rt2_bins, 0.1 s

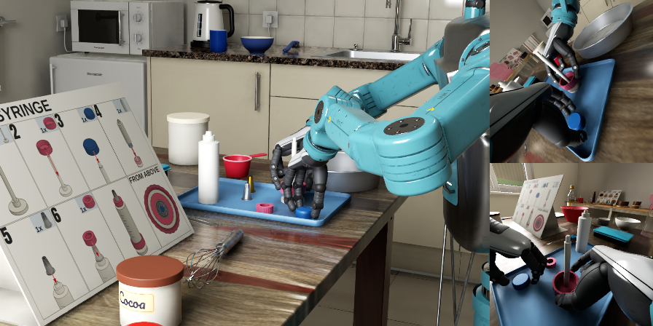R 469 38 39, -10 60 -79, 99 17 1, 29, tips 15 16 124, 17 75 125, 6 45 63. L 432 140 22, 0 0 -100, -63 77 0, 44, tips 15 -17 124, 21 -76 125, 4 -77 125. Base. Camera 332 1497 429, 16 -96 -23, -99 -16 1

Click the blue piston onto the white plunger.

0 128 128 128 128 128 128 217 128 128 128 128 128 128 128 128 128 128 128 127 128 128 128 139 128 128 128 128 128 128 128 128 128 128 128 128
